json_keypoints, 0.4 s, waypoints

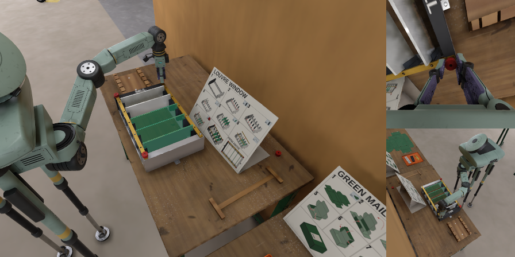R 752 379 129, 0 0 -100, 31 95 0, 24. Base. Camera 392 -670 871, 32 61 -72, 88 -47 0
{"arm": {"points": [752.0, 378.4, 248.9, 745.1, 357.9, 128.9, 758.8, 399.5, 129.0]}, "base": [0.0, 0.0, 0.000]}

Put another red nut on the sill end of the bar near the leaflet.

{"arm": {"points": [751.2, 379.1, 240.9, 747.5, 368.6, 121.0, 754.4, 389.0, 120.9]}, "base": [0.0, 0.2, 0.000]}
